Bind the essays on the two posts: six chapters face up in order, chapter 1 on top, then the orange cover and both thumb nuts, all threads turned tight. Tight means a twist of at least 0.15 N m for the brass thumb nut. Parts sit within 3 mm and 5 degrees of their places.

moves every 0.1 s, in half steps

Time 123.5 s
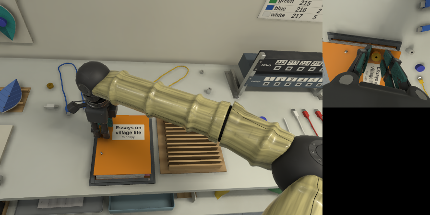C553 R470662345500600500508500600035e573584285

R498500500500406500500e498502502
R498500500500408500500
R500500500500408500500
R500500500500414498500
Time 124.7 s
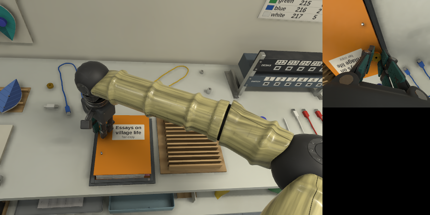C553 R469662345500600500417500555020e572584285

R502500500500502500500
R502500500500516500500
R502500500500538500500
R502500500500564500500
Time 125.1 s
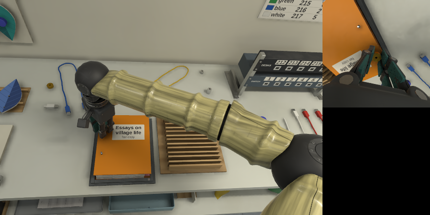C553 R469662345500600500429500570020e572583285

R502500500500588500500e500504500
R500500500500602500500
R500500500500604500500
R500500500500602500500e504504498
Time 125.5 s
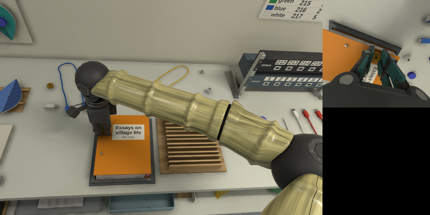C553 R469662345500600500494500600020e572583285

R502500500500602500500
R502500500500604500500e502508500
R502500500500604500500
R502500500500604500500
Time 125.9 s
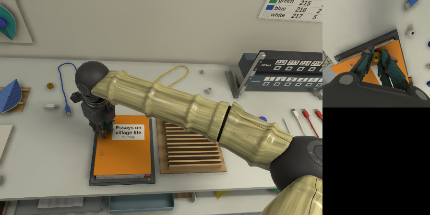C553 R469662345500600500565500576020e572585285

R502500500500604500500e504502500
R502500500500604500500
R502500500500602500500e502506498
R502500500500602500500
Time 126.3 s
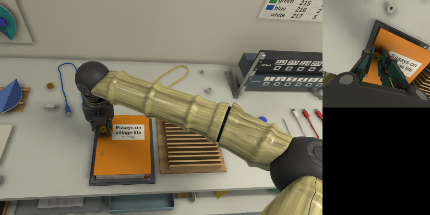C553 R469662345500600500600500509020e572586285

R502500500500604500500e500506500
R502500500500604500500
R502500500500602500500
R502500500500602500500
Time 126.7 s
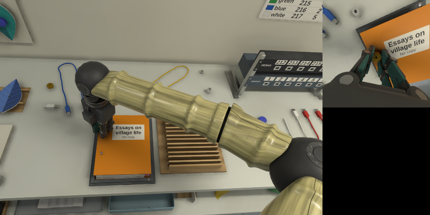C553 R469662345500600500584500445020e573586285

R502500500500604500500
R502500500500604500500
R502500500500604500500
R502500500500594498500
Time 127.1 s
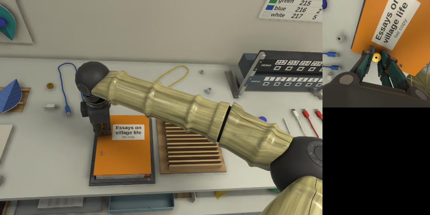C553 R469662345500600500513500401020e572585285

R502500500500578498500
R502500500500552500500
R502500500500524500500
hold
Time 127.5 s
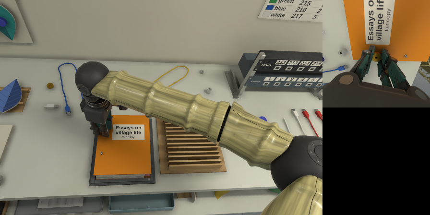C553 R469662345500600500481500402020e572585285

hold
R502500500500498498515
hold
R502498500500500500500
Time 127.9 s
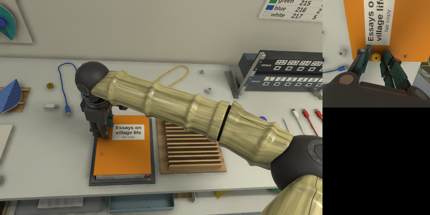C553 R470662345500600500481500402035e572584285

hold
R500500500500494500500
R498500500500472500500
R498500500500446500500
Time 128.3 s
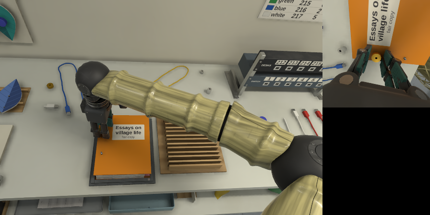C553 R470662345500600500495500400035e572584285

R500500500500422500500
R500500500500404500500
R500500500500398500500
R500500500500396500500
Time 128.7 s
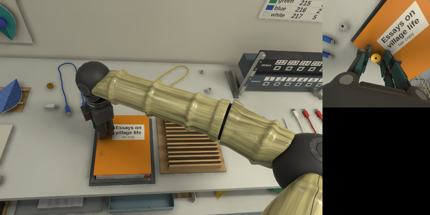C553 R470662345500600500561500421035e572583285

R500498500500396500500
R498498500500396500500
R498500498500398500500
R500500500500398500500e508536498
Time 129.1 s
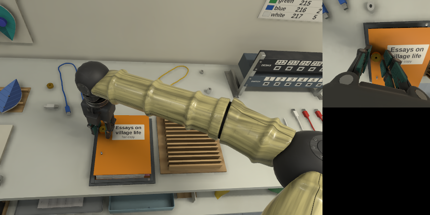C553 R469662345500600500599500485035e572581285

R502500500500398500500
R502502500500396500500
R498500500500396500500e498498502
R496498498500396500500
